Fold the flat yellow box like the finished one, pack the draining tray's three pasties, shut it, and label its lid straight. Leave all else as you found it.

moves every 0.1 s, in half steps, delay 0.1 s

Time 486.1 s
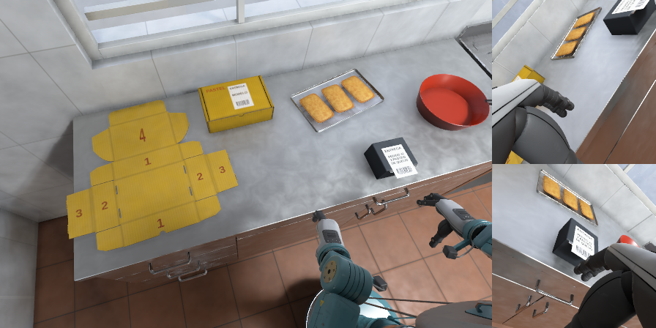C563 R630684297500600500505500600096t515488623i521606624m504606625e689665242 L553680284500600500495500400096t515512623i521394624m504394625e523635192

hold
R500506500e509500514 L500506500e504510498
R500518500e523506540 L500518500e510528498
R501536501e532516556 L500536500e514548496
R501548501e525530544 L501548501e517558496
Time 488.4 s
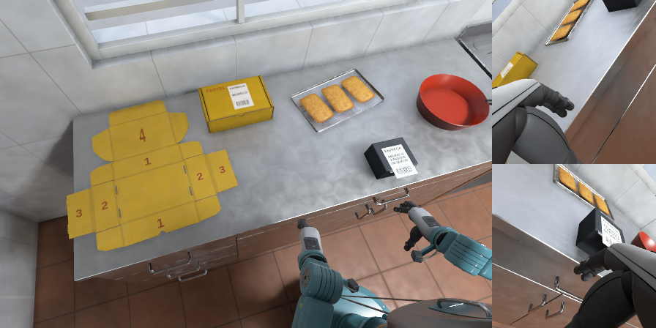C563 R621703298500600500503500600096t515488623i521606624m504606625e686682255 L544699283500600500497500400096t515512623i521394624m504394625e522659190

B504547514
B505552516
B506556518
B506561519
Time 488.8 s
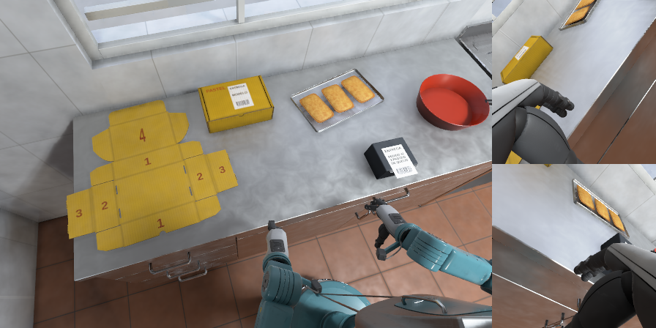C563 R597703300500600500499500600096t515488623i521606624m504606625e664682259 L521699282500600500501500400096t515512623i521394624m504394625e503659188

B506564520
B506567520
B507569521
B507570521
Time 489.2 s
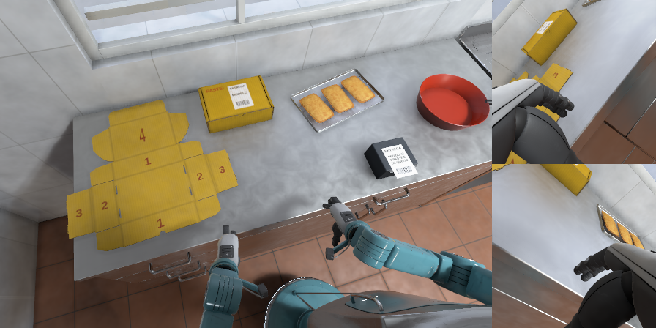C563 R564703301500600500493500600096t515488623i521606624m504606625e633682264 L489699279500600500507500400096t515512623i521394624m504394625e477659183

B507570521
B506570521
B506569521
B506566521
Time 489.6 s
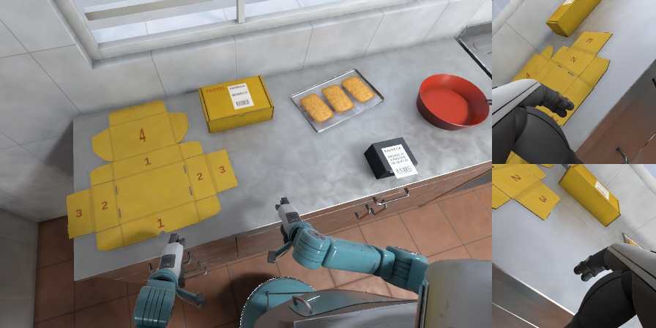C563 R527703300500600500486500599096t515488623i521606624m504606625e599682268 L454700273500600500513500401096t515512623i521394624m504394625e448659177

B506563520
B506559518
B506554516
B505549515
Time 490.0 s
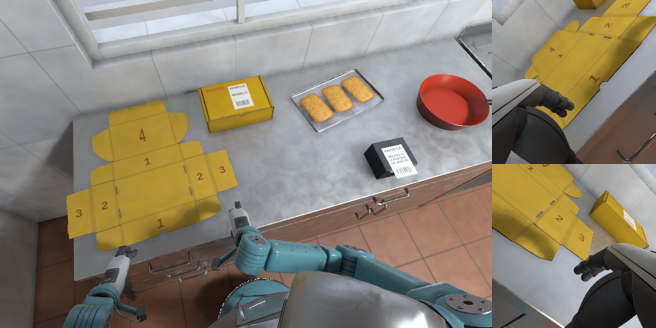C563 R494703297500600500480500598096t515488623i521606624m504606625e567682269 L423700265500600500519500402096t515512623i521394624m504394625e423659169

B504544513
B504537511
B503530510
B502523508
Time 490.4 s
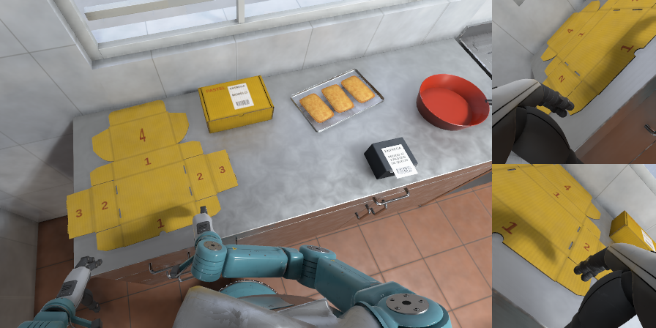C563 R471703293500600500476500597096t515488623i521606624m504606625e546682269 L401700259500600500523500403096t515512623i521394624m504394625e405659163

B502516505
B501508502
hold
hold
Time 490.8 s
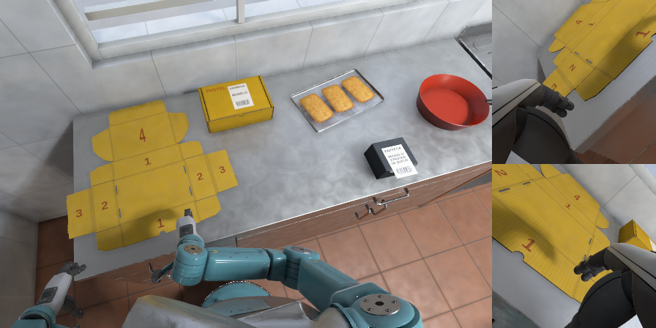C563 R462703292500600500475500597096t515488623i521606624m504606625e537682268 L393700256500600500525500403096t515512623i521394624m504394625e399659160

hold
hold
hold
R509500541497498500500 L486502539497498500500
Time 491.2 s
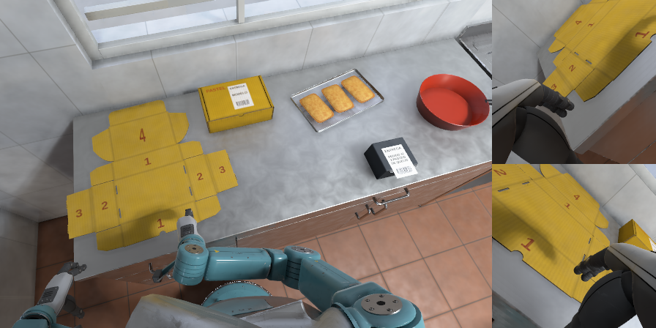C563 R463703292500600500475500597096t515488623i521606624m504606625e538682268 L393700256500600500525500403096t515512623i521394624m504394625e399659160

R518498581494498497500 L473502578494498497500
R521498605494498497500 L462502601494498497500
R521498602493496499500 L462504601494498497500
R489500468503500500500 L493506496499498499500
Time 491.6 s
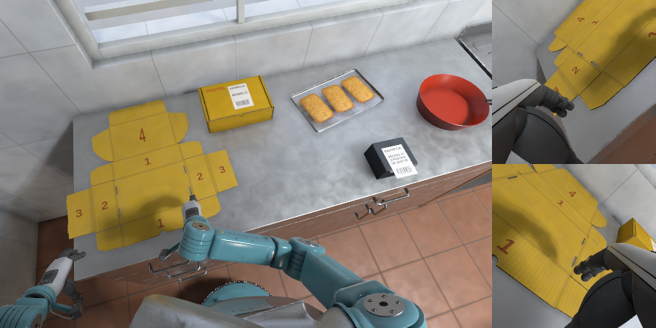C563 R466703305501600497474503596096t515488623i521606624m504606625e540679274 L391700265501600498526498403096t515512623i521394624m504394625e392662170

R484500426 L497504497
hold
hold
L494504500499500499500
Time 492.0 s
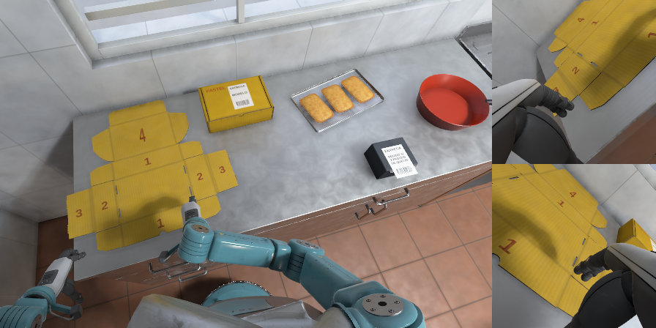C563 R465703301501600498474502596096t515488623i521606624m504606625e539680272 L390700264501600498526498403096t515512623i521394624m504394625e392662170

B500497500
L497502500 B499486500
B498471500
R507500501499500501500 B498458501
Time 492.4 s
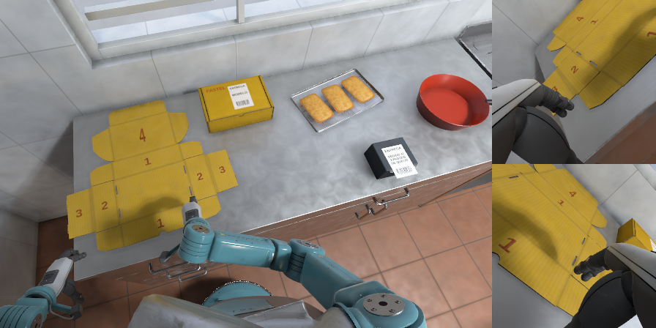C563 R466703302501600498474502596096t515488623i521606624m504606625e541680272 L391701264502600497526497404096t515512623i521394624m504394625e394662171

B497454501
R501500501 B498461500
B499477500
hold
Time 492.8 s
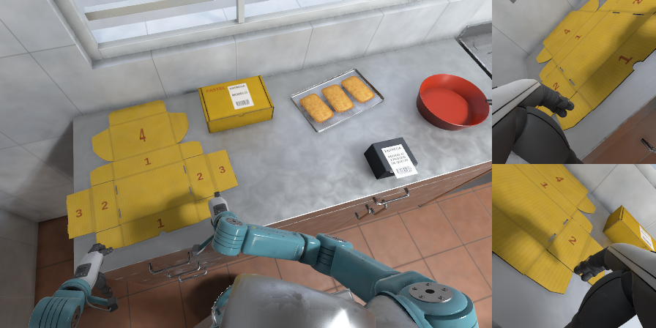C563 R485703305500600497474503596096t515488623i521606624m504606625e559680276 L411700268501600497526497404096t515512623i521394624m504394625e412662174

hold
hold
hold
hold
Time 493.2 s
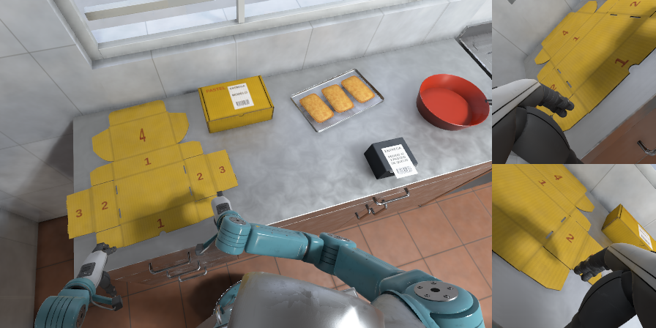C563 R485703305501600498473503596096t515488623i521606624m504606625e560680276 L411701268501600497526497404096t515512623i521394624m504394625e413662174

hold
hold
R499500534499496499500 L476500532499500499500
R499498569496490499500 L452502565496498499500
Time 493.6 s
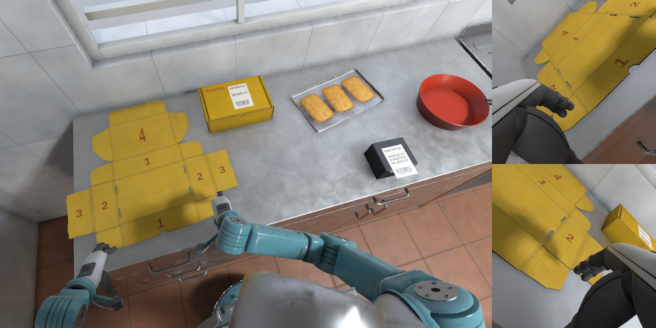C563 R486703306501600498473503596096t515488623i521606624m504606625e560680276 L411700268501600497526497404096t515512623i521394624m504394625e413662174

R499498588494488497500 L439502582493496499500
R497500587494488497500 L439502582
R500498584496488499500 L442502579496498499500
R500496584496488499500 L442502579496498499500
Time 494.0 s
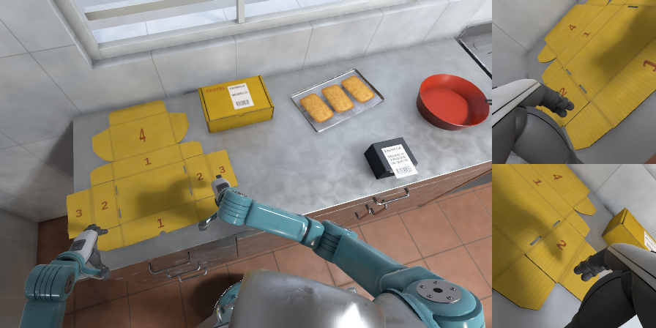C563 R485703321503600494466507594096t515488623i521606624m504606625e560676284 L400701283502600493528493404096t515512623i521394624m504394625e404662191

R498498585496488499500 L440502581496498499500
R497498584494488497500 L439500582496498499500
R498498582496488499500 L440500581496498499500
R500498584496488499500 L442500579497496500500
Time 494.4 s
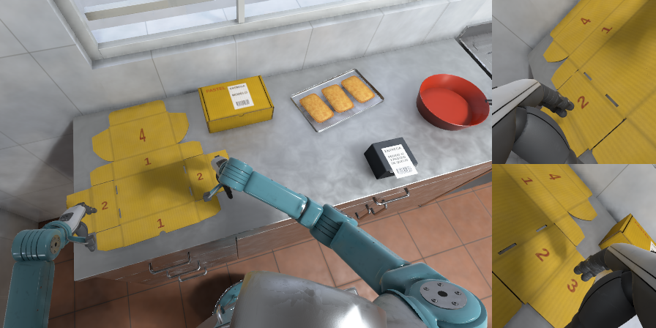C563 R485702339506599490458511590096t515488623i521606624m504606625e558669292 L388701299504599489529488405096t515512623i521394624m504394625e399661210

R498498585496488499500 L442502579497496500500
R497498584496488499500e474434544 L440502581496498499500
R497500581496488499500e472422545 L440502581496498499500
R500500578496490499500e461414537 L447502576496498502500
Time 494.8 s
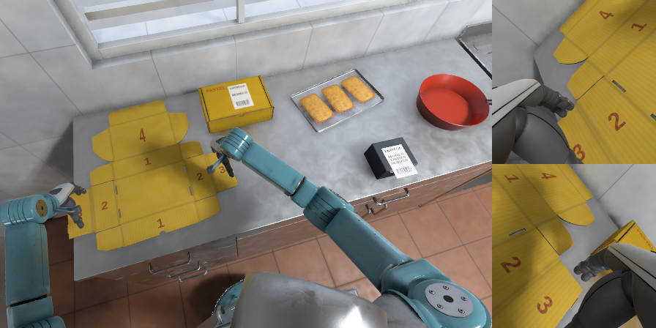C563 R485702356508599487450515586096t515488623i521606624m504606625e553657300 L375702316506599485531484406096t515512623i521394624m504394625e401658232

R501498552499494499500e467440521 L466502550
R504498522500498500500 L487500520
hold
R501500499
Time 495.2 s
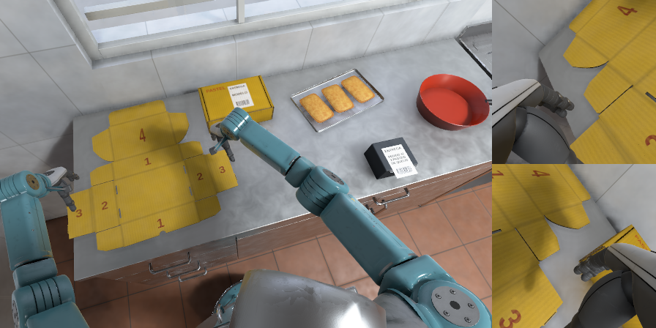C563 R485702367510598485446518582096t515488623i521606624m504606625e547645305 L367702326506598483532482407096t515512623i521394624m504394625e404651248

hold
hold
R501534496 L503532497
R502562491e494508495 L505560494
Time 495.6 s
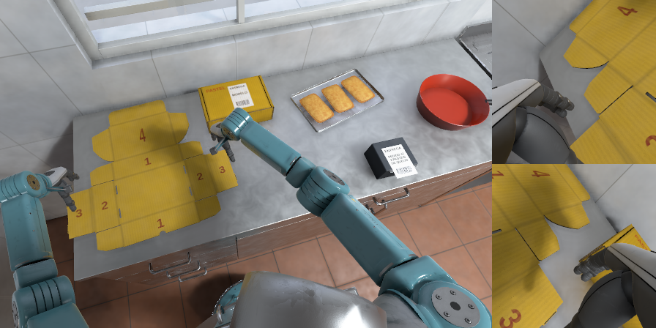C563 R485702367509599486446517582096t515488623i521606624m504606625e547645305 L368702326505599484532483407096t515512623i521394624m504394625e404651247

R501566490e493504496 L507566493
R501544496e494502497 L505546494
R502524491e506506500 L510526492
R506510487e519510503 L512512489
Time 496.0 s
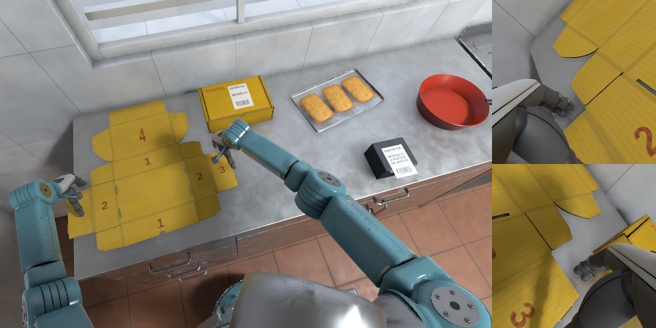C563 R485713365509599486446517583096t515488623i521606624m504606625e546647304 L369713325505599485532484407096t515512623i521394624m504394625e406656246

R506510484e524514503 L516510488
R508508480 L519510485
R515508468m501496501 L523510472m502503501
R525508452m501494502 L526510456m502505502
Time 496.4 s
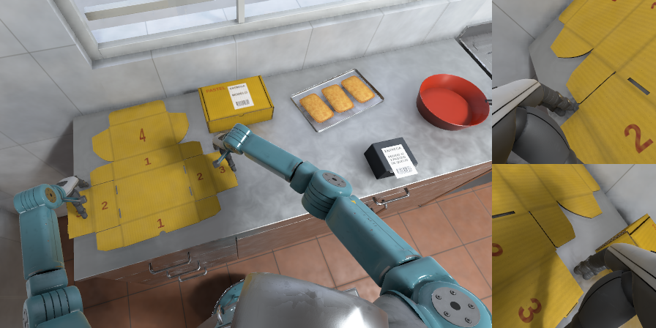C563 R486713363508599487446515583096t515488623i521606624m503610624e551649305 L371713323504599486532485407096t515512623i521394624m503390624e405658243

R535508432496502496500 L531510439496502496500
R543508417496504496500m501493502 L537508426m501507502
R548508408 L543508417494504497500m500508502
R552508407494502497500m500493502 L548510414m500508502
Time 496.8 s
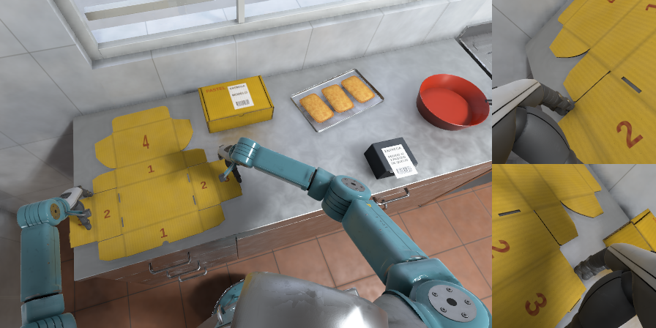C563 R491713351508599488447515584096t515488623i521606624m504609625e566657304 L377713313504599487532486406096t515512623i521394624m505390625e403662228

R559508408494502497500 L554510417493502496500
R564508412494504497500 L558510421493502496500m500507502
R568508419m500495501 L564510426493504496500
R573508426494504495500 L569510433e508502437
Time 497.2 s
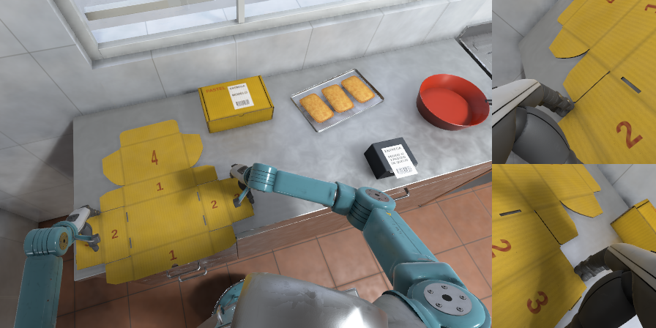C563 R502713333507599488448514584096t515488623i521606624m504606626e583663299 L387713297504599486530486406096t515512623i521394624m504393625e401663209

R573508434 L568510440493502496500m501506501e513504447
R571508443 L565510449493502496500
R564508453494502497500i500499500m499496501 L562510456
R560508463 L558510463
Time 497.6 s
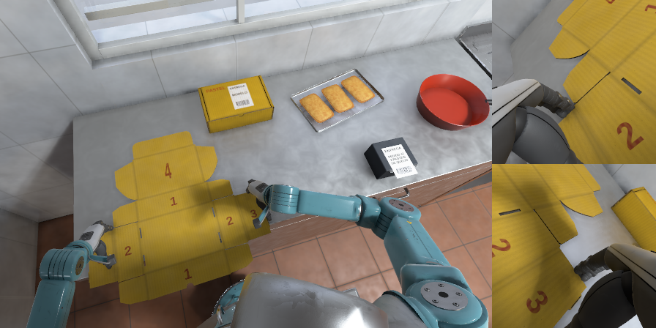C563 R518713318507599487450515585096t515488623i521606624m505606625e601665292 L402713285503599486528486405096t515512623i521394624m504395625e404664195

R557508476496502496500 L555508475m501504501
R556508489 L556508486m501503501
R558508501 L557508497
R560508508 L558508507496502496500m502502501
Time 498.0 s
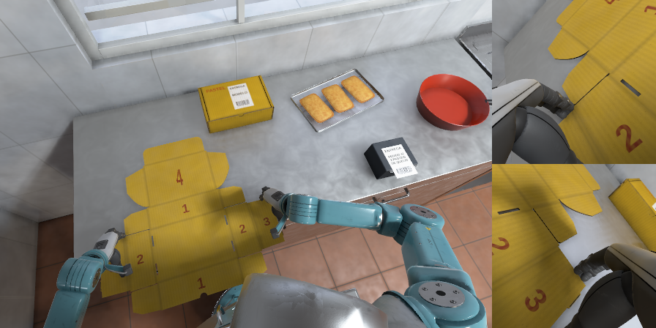C563 R527713314507599487450515585096t515488623i521605624m505606625e609663289 L411713281504599486528485405096t515512623i521394624m503396625e406665193

R562508515m498497501 L561510513m502501501
R566508519m498498501 L564510515m502500501
R568508521m498499501 L567508518m502499501
R568508521 L566508517
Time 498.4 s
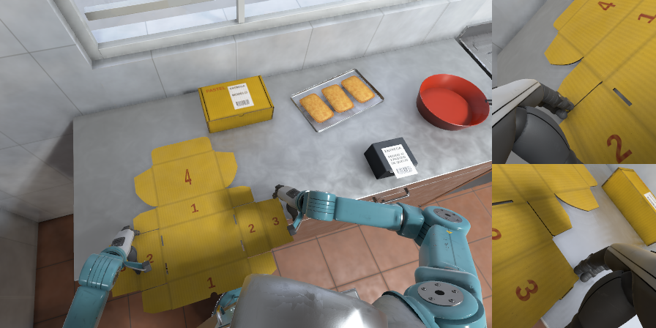C563 R538713317507599487450515585096t515488623i521605624m505604625e619658286 L423713283504599486528485405096t515512623i521394624m503397626e410670197

R560508517m498500500 L559508516m502498500
R552508514 L550508513m503498500
R533508508m497500500 L531508507m503498500
Rm497500501 Lm503498500
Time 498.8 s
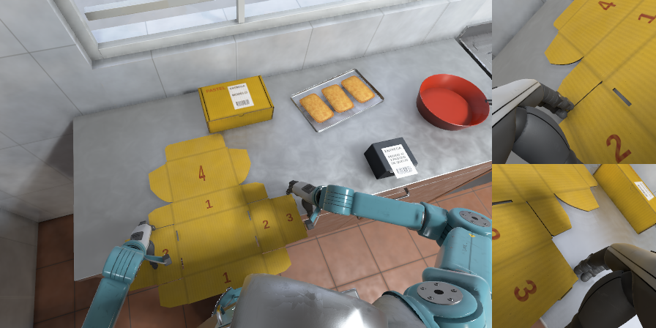C563 R550713320507599487450515585096t515488623i521605624m505605625e627651282 L434713287504599486528485405096t515512623i521394624m504395625e416676203

hold
Rm498500501 Lm502498500
Rm499500501
R503500500497500497500m499501501 L503500500496504499500i500501501m501498501
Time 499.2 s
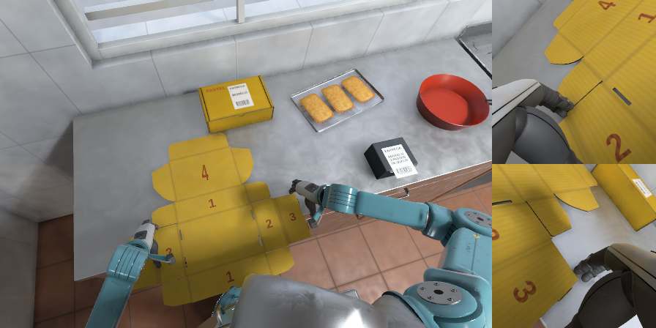C563 R551713320508599487450515585096t515488623i521605624m503606625e628651282 L435713287504599485528485405096t515512623i521394624m505394625e416676203

R500486497500496497500 L501486499497510497500
R491478495506488497500m500500501 L497476500501522499500
R478480488514476496500m501500500 L492476500507536498500
R471488482520468496500m502500499 L490482499508546497500m499501499
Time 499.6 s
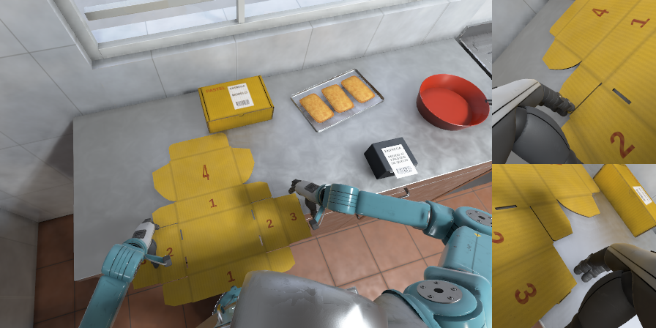C563 R549710319510599492443512581096t515488623i521605624m503607626e628650282 L435710287503599486513486402096t515512623i521396625m506392626e412673203

R469494480522464496500e496502504 L489488501508550497500i500498499
R469496480522464496500 L487488502510550498500
R468496482521464498500 L487490502510550498500
R468496479521464498500 L486490504511546497500m499500500
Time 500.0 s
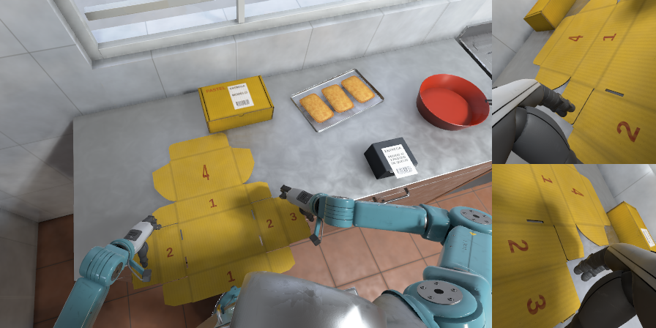C563 R544709316513599509426503567096t515488623i521605624m504607625e628651283 L433707288500600492482492402096t515512623i521398625m505393625e405666200

R468496479523464499500 L485490505511542494500
R466498475523464499500 L485494511509536490500
R463500472521464498500 L483496519509526487500
R454502467522464496500 L479498535509508478500
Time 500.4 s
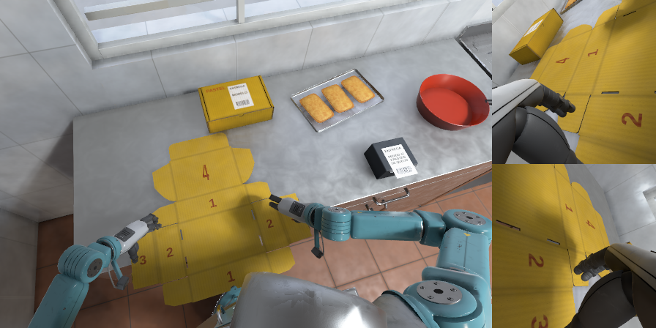C563 R537708312509596528411495545096t515488623i521605624m504607625e627653282 L429706290504600499454501411096t515512623i521398626m504393625e398658200

R447504460522464496500 L473502551507484466500
R440506453523462499500 L469508564505468459500
R435508449523462499500 L469510567504464457500
R434510448521464498500 L471510568502464456500
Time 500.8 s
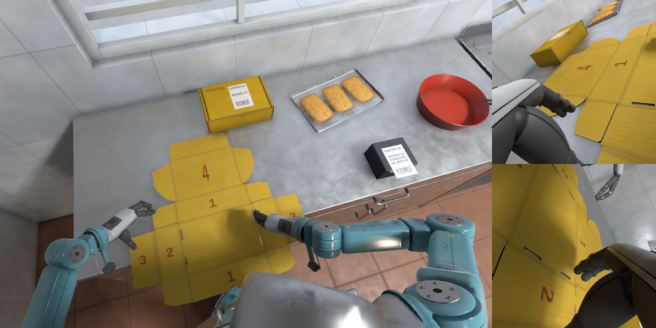C563 R525709304501589545402492519096t515488623i521605624m504607625e621659282 L424706301528596506468515407096t515512623i521398626m504393625e400661204

R432510449522464496500e451536507 L471510565502464456500
R432508449522464496500e449532508 L471510565504462457500
R434508448523464499500e448530507 L471510565504462457500
R438514449520466499500 L472510566504462457500
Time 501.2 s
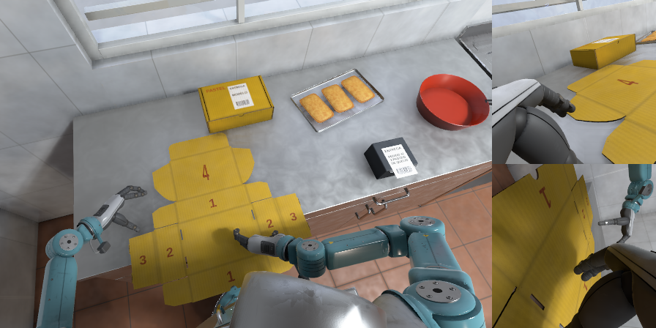C563 R510710294490581558401493492096t515488623i521605624m504607625e611667283 L419707315554582519499522403096t515512623i521398626m504393625e407669213

R447526454518470498500 L472512566504462457500
R463530466513478498500 L473512565504464457500
R484526482 L473512565504464457500
R497522497 L473510565504462457500
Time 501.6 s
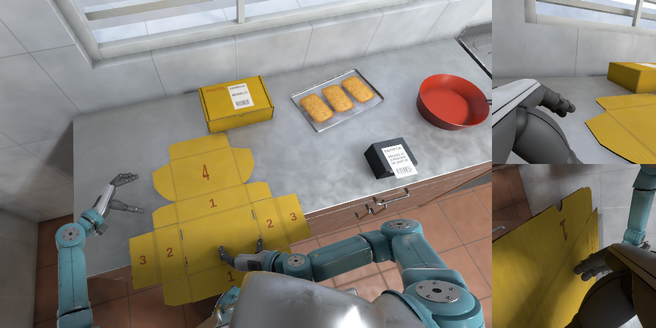C563 R500715286479574564404497473096t515488623i521605624m504607625e603672283 L414709329570561537532520407096t515512623i521398626m504393625e414674223

R500522503i500501500 L473512565504462457500
R500518503500500500500 L499512564503470467500
L541512565501484484500
L570508563
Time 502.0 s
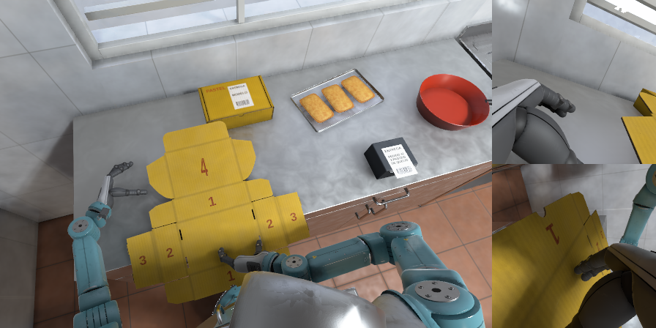C563 R500719286479574564404497472096t515487623i521606624m504607625e602673281 L412710344573541555556510418096t515512623i521398626m504393625e422676236

L579504558500500500500
R499492501t501501500 L562502542
R499472504 L529502521
R495460517506500503500t501500500 L506500505
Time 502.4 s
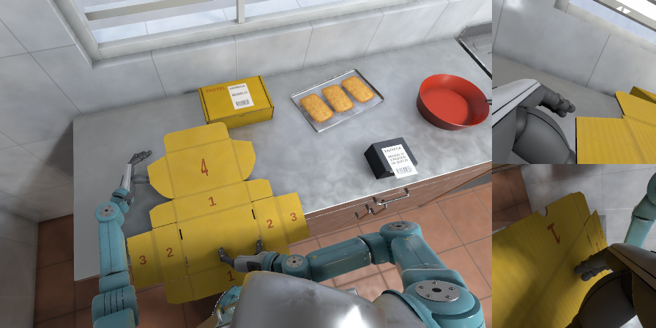C563 R500717286479574564404497473096t515488623i521606624m504607625e602673281 L426711354573540555556509418096t515512623i521398626m504393625e429676244

R486464542513500504500
R482478562519500506500
R478494575520500508500e491488519
R483510560516500506500
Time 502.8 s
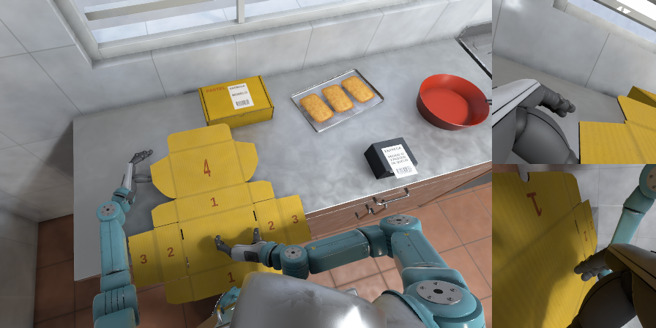C563 R497711295477567571404496472096t515488623i521606624m504607625e601671285 L426711354573540555556509418096t515512623i521398626m504393625e430676245

R492522530
R499534507
R500536500
R503530500 L504482498501500499500
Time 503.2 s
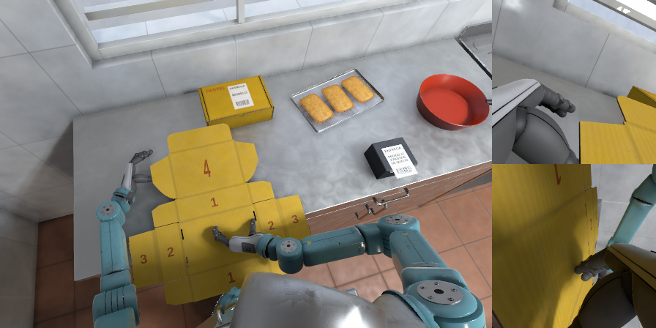C563 R495715302475562574404496472096t513487623i520606624m504607625e600671285 L426711354573541555556510418096t515512623i521398626m504393625e430676245

R503524500 L511448497503502497500
R503518503t506502501 L526426486504504493500
Rt509502501i504500500 L545424468508506488500
Rt510503502i507500501 L556436451508506488500t502500500
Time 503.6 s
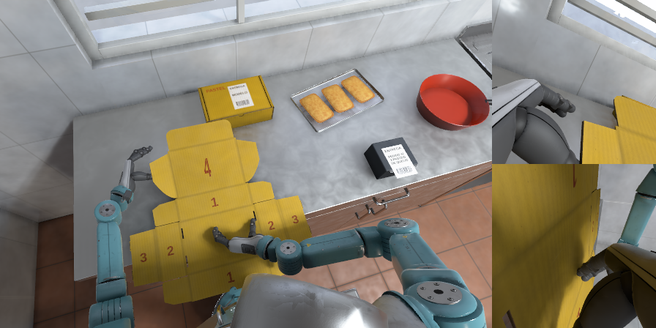C563 R495716301475562575404495472096t509486622i516606624m504607625e600673284 L429700352575537555555510417096t513512623i521398626m504393625e428677239

Rt511504502 L559446438505508491500e483516420
Rt513504502i508500500 L554456425500508497500t504503499
Rt513504502i507500500 L544464416496510504500t504504499
Rt513505502i507500500 L538472408493510510500t504504499
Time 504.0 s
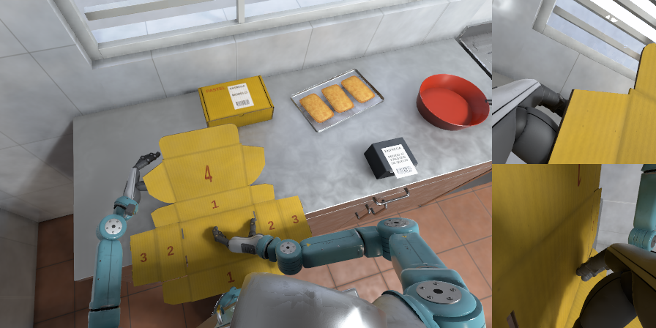C563 R495716302475562575404495472096t511486622i518605624m504607625e600673284 L441689338579533552551510415096t514510623i521398626m504393625e424680223

Rt514506502i507501500 L536484406491510513500t503504499
Ri508501500 L536502406489512515500t501504499
Rt515507502i508501500 L535518408491512516500
Ri508500500 L534534412491512519500
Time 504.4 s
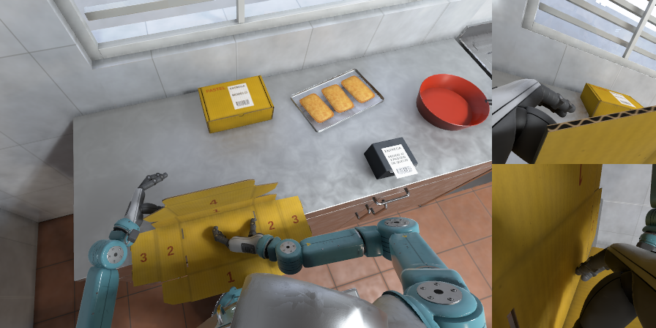C563 R495716302475561575404495472096t512486622i519606624m504607625e600672284 L448688318579544543544509411096t518511623i521398626m504393625e419678206

Rt515507502i508500500 L533544416491512519500t498503498
L525540436492512515500t497503498
Rt515508502i508500500 L513520468t496503498
Rt516508502 L497498506501500499500
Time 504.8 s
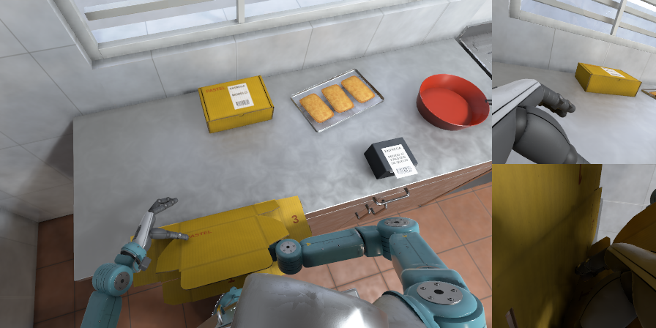C563 R495716302475561575404495472096t513486622i521606624m504607625e600672284 L454696302576555534536509407096t519510624i521398626m504393625e418674191

Ri508500500 L486480536504496493500t495506498
Rt516507501 L477468558506492487500t495505498
Rt515506501 L473466565506492487500t496502499
Rt515505500 L475472566506492487500
